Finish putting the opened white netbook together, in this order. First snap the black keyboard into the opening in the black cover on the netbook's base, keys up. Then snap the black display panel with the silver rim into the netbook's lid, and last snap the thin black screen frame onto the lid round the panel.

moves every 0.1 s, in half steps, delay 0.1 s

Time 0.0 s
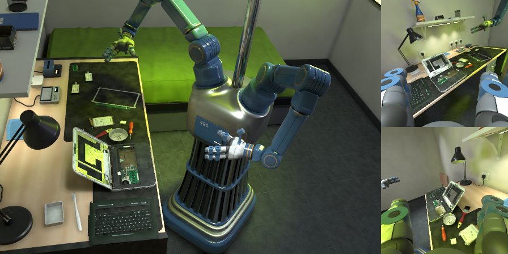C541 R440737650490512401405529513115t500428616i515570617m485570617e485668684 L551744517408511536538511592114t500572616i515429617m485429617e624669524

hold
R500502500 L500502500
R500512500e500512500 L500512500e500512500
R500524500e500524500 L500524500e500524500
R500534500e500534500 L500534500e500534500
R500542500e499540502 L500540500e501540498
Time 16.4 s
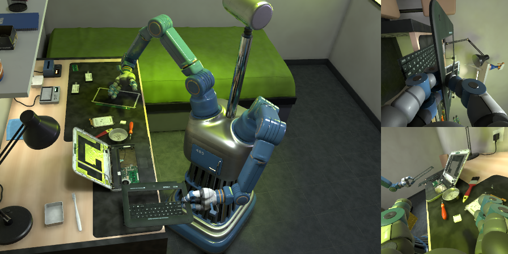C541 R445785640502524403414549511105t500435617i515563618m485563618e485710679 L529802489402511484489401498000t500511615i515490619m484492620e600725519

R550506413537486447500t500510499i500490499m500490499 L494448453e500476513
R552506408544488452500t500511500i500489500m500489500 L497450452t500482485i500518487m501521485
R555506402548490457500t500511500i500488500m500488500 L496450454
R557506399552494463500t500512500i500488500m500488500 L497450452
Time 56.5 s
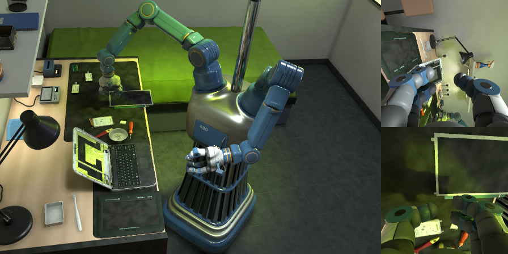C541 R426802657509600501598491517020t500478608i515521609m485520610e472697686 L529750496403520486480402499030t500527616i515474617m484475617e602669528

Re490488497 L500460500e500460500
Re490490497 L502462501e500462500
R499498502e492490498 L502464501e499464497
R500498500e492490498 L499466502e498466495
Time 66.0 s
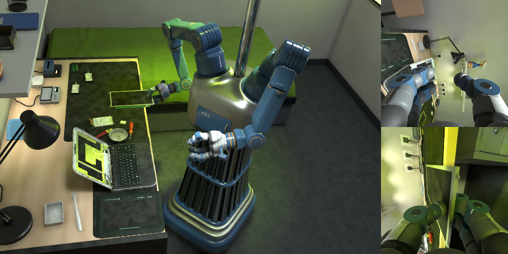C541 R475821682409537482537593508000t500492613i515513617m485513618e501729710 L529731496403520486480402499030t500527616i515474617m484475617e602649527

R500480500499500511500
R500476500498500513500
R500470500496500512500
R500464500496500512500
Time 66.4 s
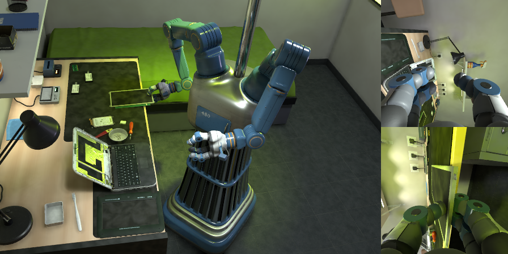C541 R475817682407531482531595507000t500492613i515513617m485512617e502729711 L529731496403520486480402499030t500527616i515474617m484475617e602649527

R500460500497500510500m500481486
R500452500498500508500
R500446500499500506500
R500444500499500506500
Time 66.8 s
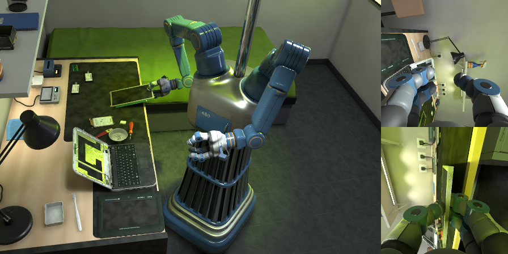C541 R475809682405525481524597505000t500491614i515512617m485512617e503725712 L529731496403520486480402499030t500527616i515474617m484475617e602649527

R502448501499500506500
R502466501t500519483i500482487m500482487
hold
hold
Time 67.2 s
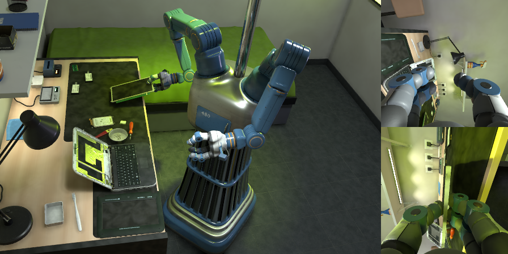C541 R475798682404522481521598505000t500491614i515512616m485512617e502717714 L529731496403520486480402499030t500527616i515474617m484475617e602649527

hold
hold
R486482469505486503500
R475466438512472504500
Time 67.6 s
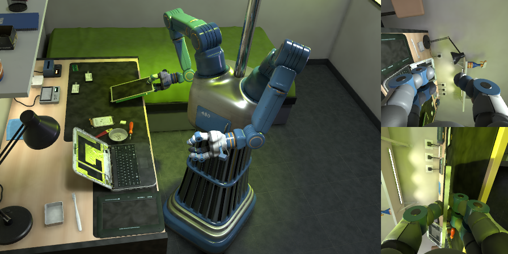C541 R475798681404522480521598506000t500491614i515512616m485512617e502717714 L529731496403520486480402499030t500527616i515474617m484475617e602649527

R468460429513466504500
R470462429513466504500
R470460429514466507500
R470460429514466507500
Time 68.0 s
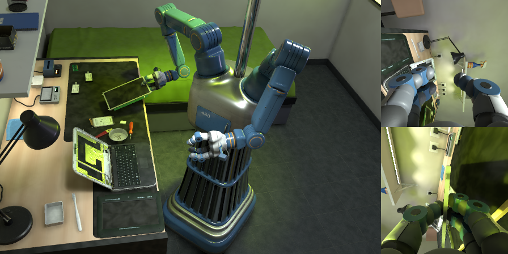C541 R468790665411523459515597521000t500491614i515512616m485512617e491709709 L529731496403520486480402499030t500527616i515474617m484475617e602649527

R470460429513466506500
R470460429512468508500t500519482m500483488
R470460429511468510500
R471460428508466511500
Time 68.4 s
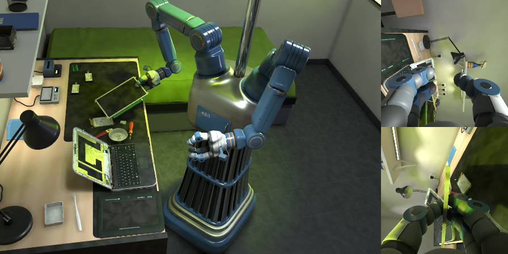C541 R461781650423524441504594533000t500491614i515512616m485512617e480698701 L529731496403520486480402499030t500527616i515474617m484475617e602649527

R468460429508466511500
R468460429508468511500
R470460429507468512500
R470460429506466514500
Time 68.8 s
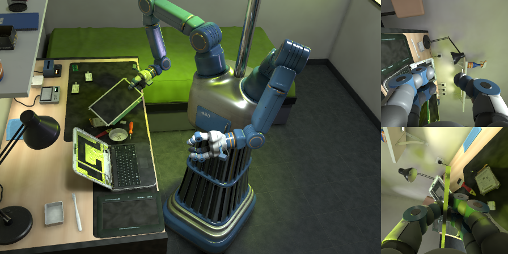C541 R454773634438523425488592538000t500491614i515512616m485512617e473687691 L529731496403520486480402499030t500527616i515474617m484475617e602649527

R470460429506466514500
R470460429506468514500
R470460429504468515500
R470460429502468514500
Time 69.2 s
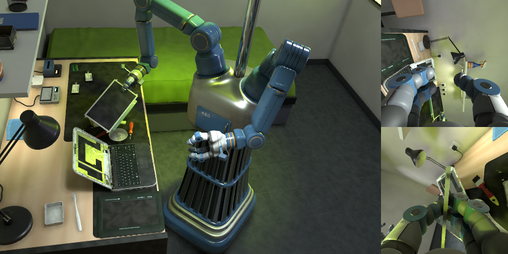C541 R448764618456522413468587537000t500491614i515512616m485512617e468677680 L529731496403520486480402499030t500527616i515474617m484475617e602649527

R468460429501468516500t500520481m500484489
R468460429501468516500
R470462429498468517500
R470460429498468517500
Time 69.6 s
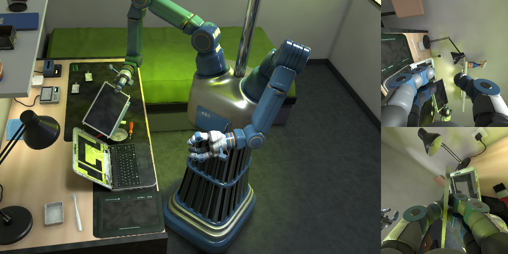C541 R441756603477519405450582529000t500491614i515512616m485512617e466671669 L529731496403520486480402499030t500527616i515474617m484475617e602649527

R470460429496468516500
R469460431496468518500
R470460429494470517500
R473462433495472515500
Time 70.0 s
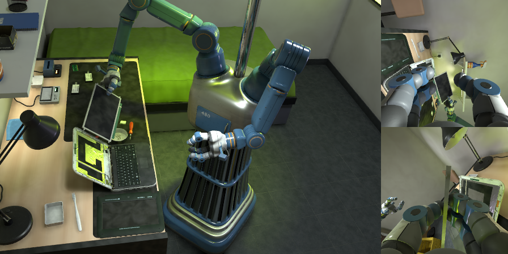C541 R434748587499516401435575513000t500491614i515512616m485512617e463669660 L529731496403520486480402499030t500527616i515474617m484475617e602649527

R483478458496482509500
R495492488
hold
hold
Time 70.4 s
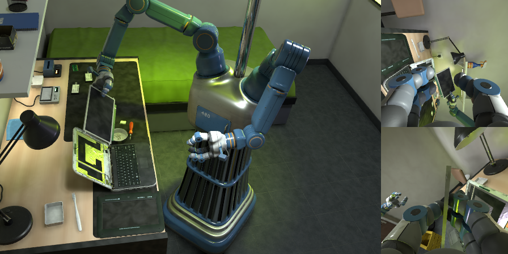C541 R431744580509514401430571504000t500491614i515512616m485512617e462671654 L529731496403520486480402499030t500527616i515474617m484475617e602649527

hold
Rt500520480m500485490
R500502500 L502502501
R500508500e501512503 L502510501e500512500
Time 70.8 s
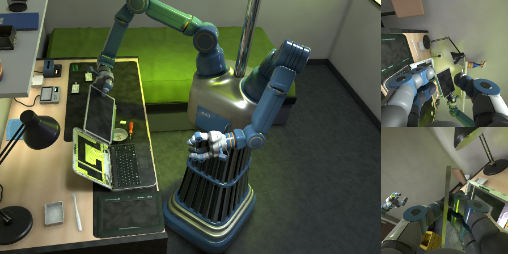C541 R431744580509514401430571504000t500491614i515512616m485512617e462670654 L529731496403520486480402499030t500527616i515474617m484475617e602649527

R502520501e501524503 L502522501e500524500
R502534501e501536503 L500534500e500534500
R500544500e499544502 L500542500e499542497
R499550502e497550501 L500550500e498548495
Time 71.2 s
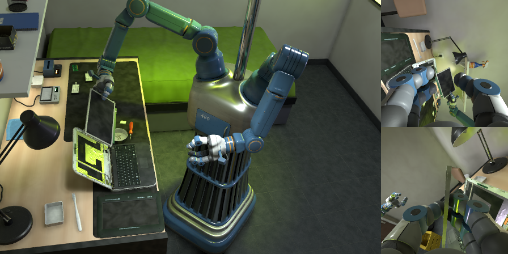C541 R431750580508514401430571504000t500491613i515512616m485512617e462675654 L529737496403520486480402499030t500527616i515474617m484475617e602654527

R501546503e498546499 L500548500e497546496
R502542501e500542500 L502542501e500542500
R500538500e500540500 L502538501e502540501
R500538500e499540502 L502538501e500540500
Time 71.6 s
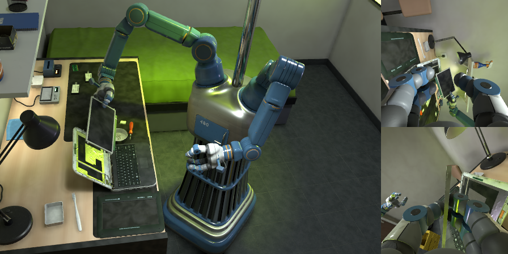C541 R431760580508514401430571504000t500491613i515512616m485512617e461686654 L529748496403520486480402499030t500527616i515474617m484475617e601664526

R500536500e501538503 L500538500e500538500
R502538501e500540500 L499538502e500540500
R502538501e500540500 L501540503e500540500
R502536501e502538501 L502536501e501538503
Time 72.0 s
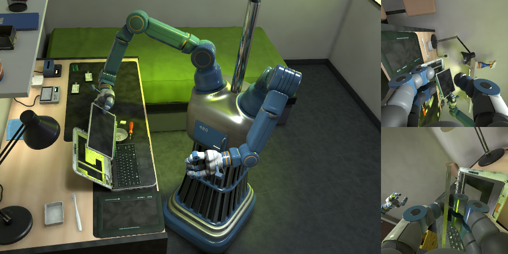C541 R431769580508514401430571504000t500491613i515512616m485512617e461694654 L529756496403520486480402499030t500527616i515474617m484475617e601673526

R500538500t500521480i500482488m500485491e501540503 L500538500e501540503
R500542500e499544502 L500542500e500544500
R500540500e500542500 L500542500e500542500
R499540502e500540500 L502540501e500540500
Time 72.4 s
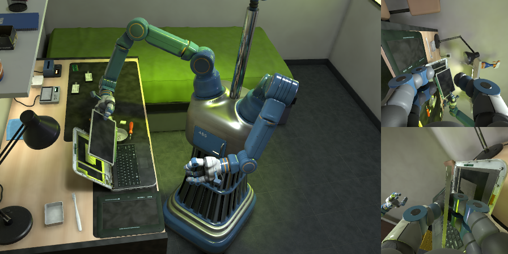C541 R431778580508514401430571504000t500491614i515512617m485512617e461703654 L529765496403520486480402499030t500527616i515474617m484475617e601682526

R502536501e500540500 L502538501e500538500
R502530501e504534502 L502530501e503534504
R500520500e504524502 L500520500e504524506
Re502512501
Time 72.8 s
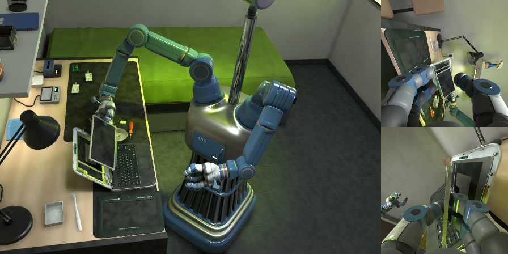C541 R431786580508514401430571504000t500491614i515512617m485512617e461712654 L529773496403520486480402499030t500527616i515474617m484475617e602690526

hold
hold
hold
hold
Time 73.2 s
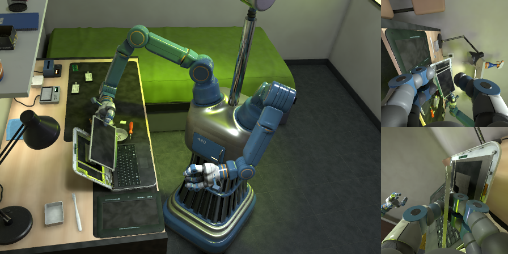C541 R431786580509514401430571504000t500491614i515512617m485512617e462713654 L529773496403520486480402499030t500527616i515474617m484475617e602691527

R482506505496502500500
R465512507496504500500t500521479i500482487m500486492
R463516506496504500500
R470516503496504500500
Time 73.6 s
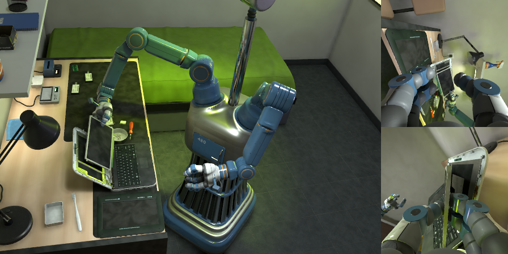C541 R427788580507512401430571504000t500491613i515512617m485512617e461716654 L529773496403520486480402499030t500527616i515474617m484475617e602691527

R475516501
R480520499498500499500
R483520498499500497500
R483520498502502496500
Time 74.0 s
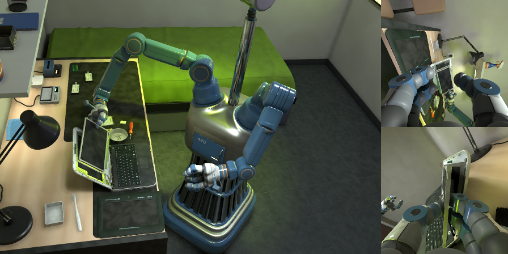C541 R421792580506511401431572504000t500491613i515512617m485512617e459722653 L529773496403520486480402499030t500527616i515474617m484475617e602691527

R482518500502504496500
R484518501504504496500
R487520500504504496500
R488518501504504497500
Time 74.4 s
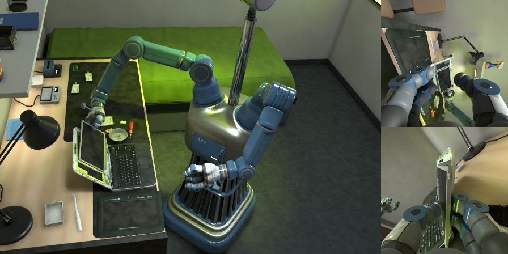C541 R417796580504514401433574507000t500492613i515512617m485513618e457726651 L529773496403520486480402499030t500527616i515474617m484475617e602691527

R493516501
R497512501502502501500m500484490
R504512502
R506510501
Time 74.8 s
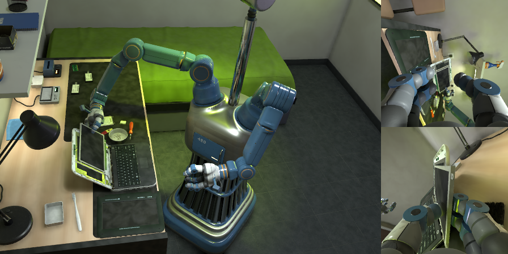C541 R416800580503515401433574510000t500492613i515512617m485513618e457729650 L529773496403520486480402499030t500527616i515474617m484475617e602691527

R504508502
hold
hold
hold
R500500500500500500500t500511491i500490494m500492496
